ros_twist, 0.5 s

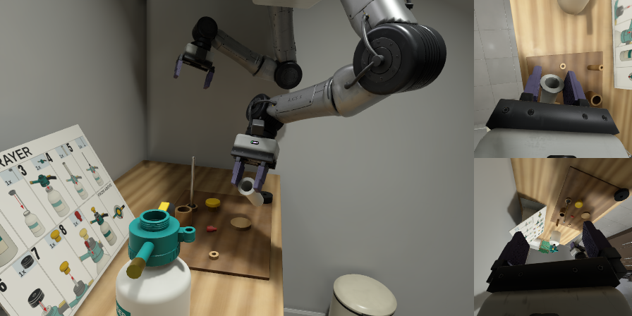R 262 -196 375, 16 39 -91, -92 -27 -28, 94. L 83 246 192, 22 53 -82, 93 -36 1, 39. Base. Camera 134 919 450, -3 -96 -29, -100 1 8

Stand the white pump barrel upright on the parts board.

right_twist: {linear: {x: 0.000, y: 0.000, z: 0.000}, angular: {x: 0.00, y: 0.00, z: 0.00}}
right_gripper: {position: 0.094}
left_twist: {linear: {x: -0.001, y: 0.013, z: -0.008}, angular: {x: 0.45, y: -0.25, z: -0.51}}
left_gripper: {position: 0.036}
cmd_vel: {linear: {x: 0.000, y: 0.000}, angular: {z: 0.000}}
